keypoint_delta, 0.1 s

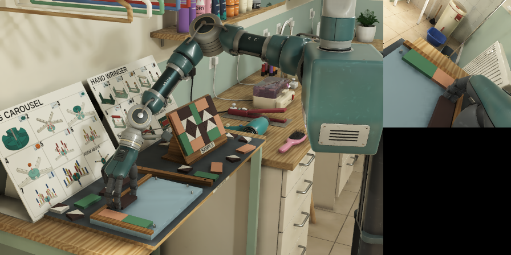R -175 686 1320, 0 100 -1, -46 -1 -89, 68, tips 16 2 125, 24 85 126, 7 85 126, -10 43 56, -22 42 51. Base. Camera 1609, 0 34 94, 100 -1 0

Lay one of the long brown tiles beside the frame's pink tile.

R500502501492500487506501513t501516500i499492500m500493499r500500500l501500500 B500500500
